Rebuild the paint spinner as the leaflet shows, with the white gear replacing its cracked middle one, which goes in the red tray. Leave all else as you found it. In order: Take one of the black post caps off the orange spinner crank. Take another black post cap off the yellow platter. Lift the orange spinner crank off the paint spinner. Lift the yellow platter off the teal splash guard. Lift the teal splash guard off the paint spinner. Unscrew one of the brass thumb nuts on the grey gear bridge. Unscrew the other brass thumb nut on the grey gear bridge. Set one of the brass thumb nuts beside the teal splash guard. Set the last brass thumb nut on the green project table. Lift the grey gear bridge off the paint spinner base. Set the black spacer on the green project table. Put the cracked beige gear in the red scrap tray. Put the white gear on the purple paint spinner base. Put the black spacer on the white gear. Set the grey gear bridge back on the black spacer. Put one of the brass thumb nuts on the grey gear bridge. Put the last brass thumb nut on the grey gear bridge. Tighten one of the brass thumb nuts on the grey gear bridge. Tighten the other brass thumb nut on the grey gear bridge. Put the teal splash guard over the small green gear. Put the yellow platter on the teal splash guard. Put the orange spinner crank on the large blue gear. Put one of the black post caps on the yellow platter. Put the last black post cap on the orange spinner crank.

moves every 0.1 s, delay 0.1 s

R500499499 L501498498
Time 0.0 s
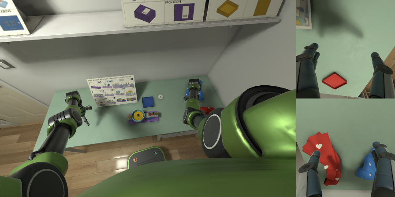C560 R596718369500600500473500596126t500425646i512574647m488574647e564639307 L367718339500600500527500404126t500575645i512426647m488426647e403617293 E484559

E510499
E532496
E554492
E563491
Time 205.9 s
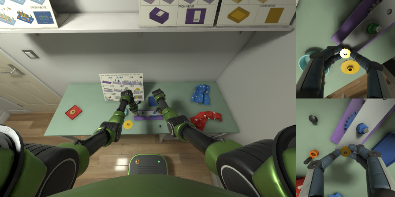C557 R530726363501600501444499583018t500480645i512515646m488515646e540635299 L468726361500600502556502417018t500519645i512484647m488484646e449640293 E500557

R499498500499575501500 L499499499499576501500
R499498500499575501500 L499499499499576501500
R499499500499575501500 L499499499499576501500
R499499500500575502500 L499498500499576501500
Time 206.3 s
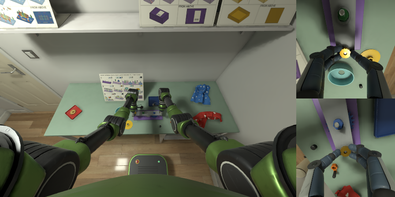C557 R530726363502600500522500598018t500480645i512515646m488515646e545634302 L468726361501600502477502403018t500519645i512483647m488484646e454636299 E500557

R499499500501576502500 L499499500500576502500
R499499500501576502500 L499499500500576502500
R500498500501576502500 L500499500501576502500
R500498500501575502500 L500499500500576502500
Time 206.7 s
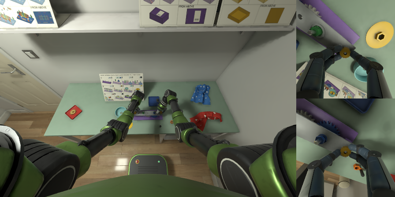C557 R530726363501600499586499550018t500480645i512515646m488515646e551641292 L468726362502600500413502451018t500519645i512483647m488484646e458639294 E500557

R500498500501575501500 L500499500501576501500
R500499500501575501500 L500499500501576501500
R500499500501575501500 L500499500501576501500
R500499500502571501500 L500499500502572501500
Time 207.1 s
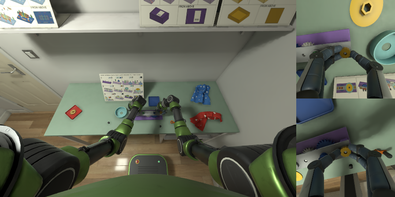C557 R530726363501600498596499471018t500480645i512515646m488515646e553647277 L468726362502600499405502531018t500519645i512483647m488484646e456645281 E500557

R499498500502552501500 L500498500502553501500
R499498500502530501500
L500498500502513501500
L500499499
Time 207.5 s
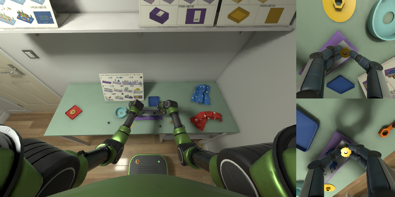C557 R530726363499600499567500426018t500481645i512515646m488517646e552650267 L468726362500600499434501576018t500518645i512483647m488484646e452649271 E500557

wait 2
Rm500489496 Lt500491497i500509497m500506498
Lt500497499i500503499m500502499
Lt500501500i500499500m500499500
Lt500502500i500498500m500498500
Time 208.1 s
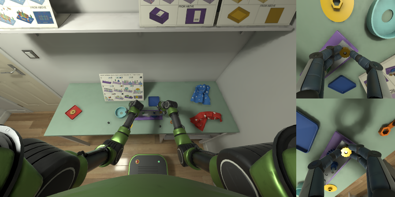C557 R530726363499600500565500424018t500481645i512515646m488517646e552650266 L468726362500600500436500577019t500519645i512482647m488483646e451649269 E500557

Lt500503500i500497500m500497500
Lt500504500i500496500m500496500
Lt500508500i500492499m500491500
Lt500506500m500493500
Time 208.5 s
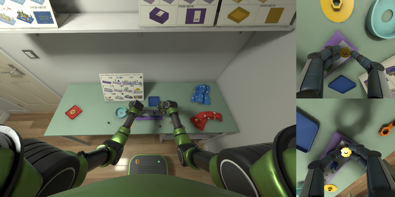C557 R530726363499600500565500424018t500481645i512515646m488517646e552650266 L468726362500600500436500577026t500522645i512478647m488480647e451649269 E500557

Li500495499
Li500498500m500498500
L500497499
L500484499
L500472499
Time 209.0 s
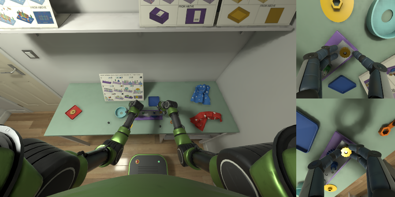C557 R530726363499600500565500424018t500481645i512515646m488517646e552650266 L468725362500600500436500577037t500528645i512473647m488474647e451649269 E500557

L499473499
hold
hold
hold
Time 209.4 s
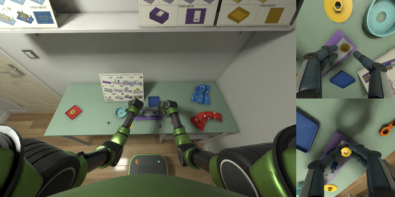C557 R530726363499600500565500424018t500481645i512515646m488517646e552650266 L468718362500600500436500577037t500528645i512472647m488473647e451649268 E500557

L500499499
hold
L498498499t500505500i500496500m500495500
L485495502t500513500i500488500m500487500
L469493504t500521500i500480500m500479500
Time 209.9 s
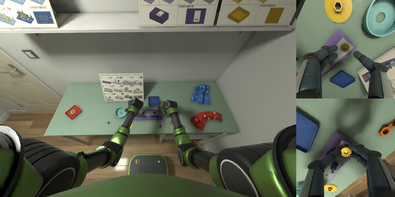C557 R530726363499600500565500424018t500481645i512515646m488517646e552650266 L468718362500600500436500577041t500530645i512471647m488472647e451649268 E500557

L452496507500499500500t500526500i500474500m500474500
L441504509t500528500i500472500m500472500
L435513510500499500500t500528500i500471499m500472499
L435521510500499500500t500518500m500479499
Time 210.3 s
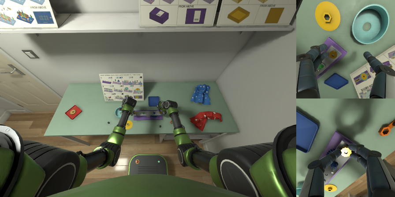C557 R530726363499600500565500424018t500481645i512515646m488517646e552650266 L453717365500600499436501577100t500559646i512442648m488442647e448650267 E500557

L440530508t500511499m500488499
L449536507t500504500
L465529503501499501500t500502500
L481517501
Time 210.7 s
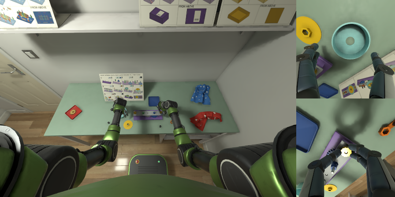C557 R530726363499600500565500424018t500481645i512515646m488517646e552650266 L435727368501600499435501576126t500575645i512426646m488426646e445649270 E500557

hold
L498501499
L500499499500500500500
hold
hold
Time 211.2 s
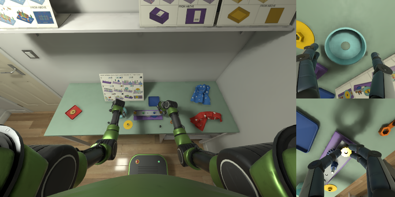C557 R530726363499600500565500424018t500481645i512515646m488517646e552650266 L432730368500600500435500576126t500575646i512426646m488426646e444649272 E500557

L500510499
L500519499
L500523499
L501520499
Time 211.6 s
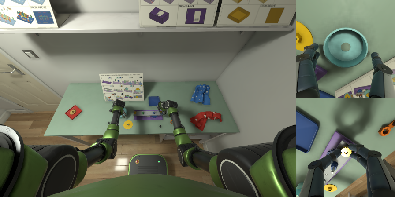C557 R530726363499600500565500424018t500481645i512515646m488517646e552650266 L432733368500600499435501576126t500575646i512426646m488426646e444648273 E500557

L500512499
hold
L500502499
hold
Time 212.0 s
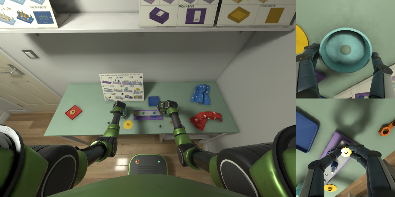C557 R530726363499600500565500424018t500481645i512515646m488517646e552650266 L432737368500600499435501576126t500575646i512426646m488426646e444648275 E500557

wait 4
Rt500506498i500496499m500494498 Lt500495500i500506500m500506500
Rt500501500i500499500m500499500
Rt500498500i500501500m500501500 Li500506500m500505500
Rt500497500i500503500m500503500 Lt500496500i500505500m500505500
Rt500496500i500504500m500503500 Lt500496500i500505500m500505500
Rt500493500i500510499m500508499 Lt500495500i500505500m500505500
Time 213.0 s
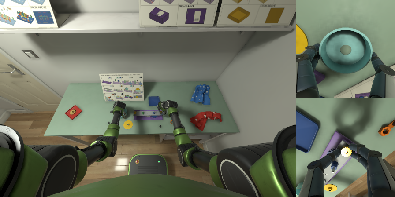C557 R530725363499600500565500424022t500479645i512518647m488519647e552650266 L432738368500600499435501576119t500570646i512434646m488433647e444648275 E500557

Rm500507500 Lt500496500i500505500m500505500
Ri500507500 Lt500501500i500501500m500505500
Ri500503500 Lt500499500i500502500m500501500
Lt500494501i500504501m500503501
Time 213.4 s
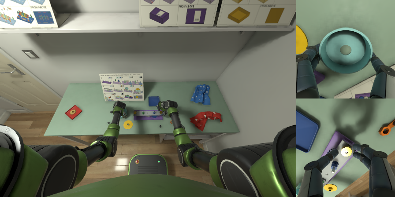C557 R530725363499600500565500424036t500473645i512526646m488526647e552650266 L432738368500600499435501576112t500567645i512437646m488438646e444648275 E500557

Lt500488502i500507501m500504501
Li500508502m500507502
R500495499504500501500 L500496499t500490502i500510502m500509502
R501487498510500502500 L500490499
R505481494514498503500 L505479498m500509501
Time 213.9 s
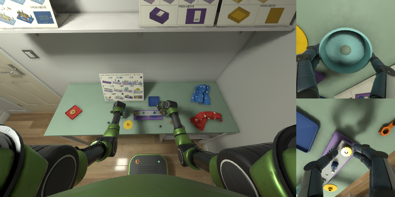C557 R530725363499600501565501424037t500472645i512527646m488527647e552650265 L432738368500600499435501576109t500564646i512437646m488438647e444648275 E500557

R513478489516495502500 L515466497
R523484481514491500500 L528457496
R534493475509486498500 L540454495
R541503470505482496500 L550457493
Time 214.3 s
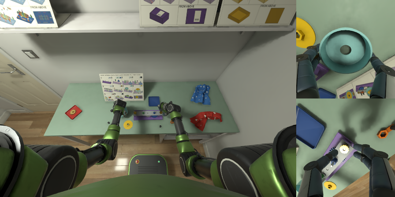C557 R533719361497599516568514428037t500472645i512527646m488527647e554651254 L436729368500600500435500576109t500564646i512438647m488438647e445649271 E500557

R545511468502480495500 L557463493
R546517468501480494500 L562471492
R546521467500480494500 L566478492
R538519472500471492500 L568484492
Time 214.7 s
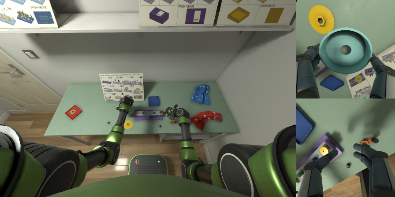C557 R547722352498598520582513444037t500472645i512527646m488527647e554652247 L452717366500600500435500576109t500564646i512438647m488438647e448649268 E500557

R524512481500456489500 L569488491
R511505491500441487500 L568493491
R503501497500432486500 L567499492
R500499500499440488500 L554502494
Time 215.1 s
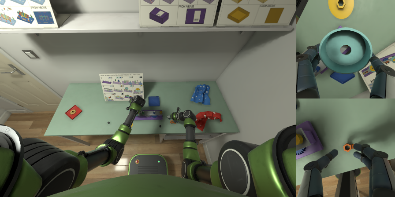C557 R556727345500598520598503482037t500472645i512527646m488527647e555652249 L474713364500600500435500576109t500564646i512438647m488438647e453649271 E500557

R499499500499460492500 L535502496
hold
R499498499499492498500
hold
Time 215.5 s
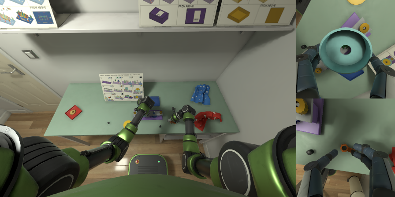C557 R556727344500598520594493534037t500472645i512527646m488527647e556651256 L487714362500600499435500576109t500564646i512438647m488438647e458647273 E500557

L499499498
hold
L499503499
L499509499499500499500
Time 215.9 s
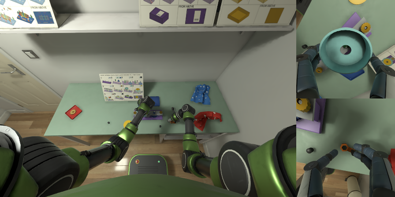C557 R556727345500598519593493536037t500472645i512527646m488527647e556651258 L488713362500600499435501576109t500564646i512438647m488438647e458647274 E500557

L499515499
L499518499
L499518499499500500500
L499516499
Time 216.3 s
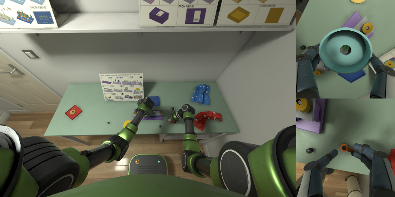C557 R556727345500598519593493536037t500472645i512527646m488527647e556651257 L488717362501600498435502576109t500564646i512438647m488438647e458647274 E500557

L499514499
L500513499
L500510499
hold
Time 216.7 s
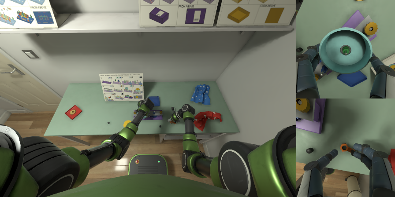C557 R556727345500598519593493536037t500472645i512527646m488527647e556651257 L488723362501600497435502576109t500564646i512438647m488438647e459646276 E500557

hold
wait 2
Lt500495501i500505501m500504501
Lt500499500i500500501m500500501
Lt500502500i500498500m500498500
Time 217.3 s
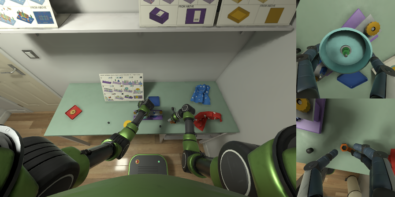C557 R556727345500598519593493536037t500472645i512527646m488527647e556651257 L488724362501600498435502576109t500564646i512438647m488438647e459646276 E500557

Lt500503500i500497500m500497500
Lt500504501i500496500m500496500
Lt500508500i500492500m500492500
Lt500507500i500492500m500492500
Li500494500m500494500
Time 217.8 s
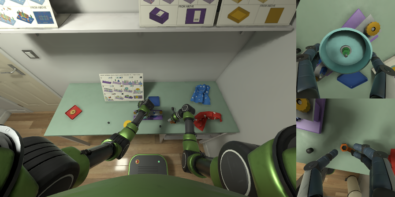C557 R556727345500598519593493536037t500472645i512527646m488527647e556651257 L488724362501600498435502576121t500570646i512432647m488432647e459646276 E500557

hold
hold
R500500499500488498500 L499494499
R500500499500466493500 L499485499
R499499499500446489500 L499475499501500500500
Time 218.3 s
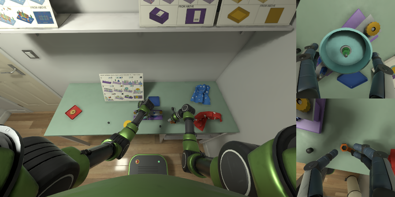C557 R556727345500598519592492538037t500472645i512527646m488527647e556651258 L488724362501600498435502576126t500575645i512426647m488426647e459646276 E500557

R499499500500434487500 L500469500502500500500
R499499499499441488500 L500472499
R499498499499461492500
L499491498
